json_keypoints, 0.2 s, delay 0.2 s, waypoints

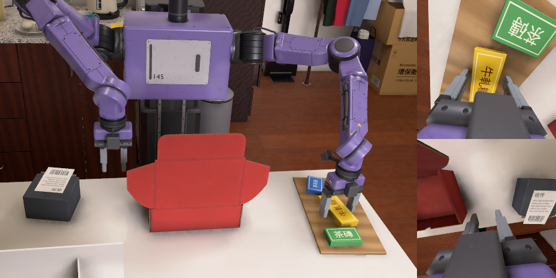R 444 -188 144, 0 -1 -100, 4 -100 1, 40. L 507 445 25, -1 0 -100, 19 -98 0, 80. Base. Camera 1526 -122 873, -85 15 -51, 13 99 7
{"right": {"points": [443.6, -187.1, 263.8, 442.4, -158.2, 143.5, 445.0, -217.8, 144.0]}, "left": {"points": [507.8, 445.3, 145.2, 516.5, 396.1, 25.2, 497.1, 494.4, 25.3]}, "base": [0.0, 0.0, 0.000]}

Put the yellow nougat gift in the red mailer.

{"right": {"points": [443.1, -187.4, 263.8, 441.9, -158.4, 143.6, 444.6, -218.0, 144.0]}, "left": {"points": [506.4, 445.6, 140.3, 515.2, 398.3, 20.3, 496.9, 492.7, 20.3]}}
